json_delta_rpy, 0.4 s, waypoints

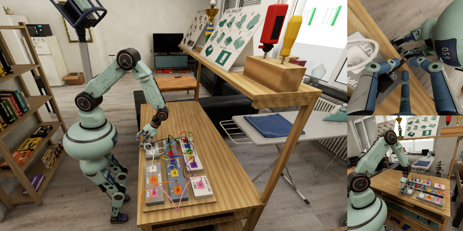R 287 -125 897, -55 2 -84, -39 88 28, 27, tips 0 -22 147, 18 11 147, -18 11 147. Base. Camera 358 -978 1580, 13 86 -50, 99 -15 0

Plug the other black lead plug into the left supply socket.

{"arm": {"position": {"x": -1.4, "y": -0.4, "z": -20.4}, "thumb": {"thumb_x": 0.0, "thumb_y": 0.1, "thumb_z": -0.2}, "index": {"index_x": 0.3, "index_y": -0.2, "index_z": -0.5}, "middle": {"middle_x": -0.5, "middle_y": 0.0, "middle_z": -0.3}}, "base": {"forward": 0.0, "left": -0.1, "turn_left": 0.0}}
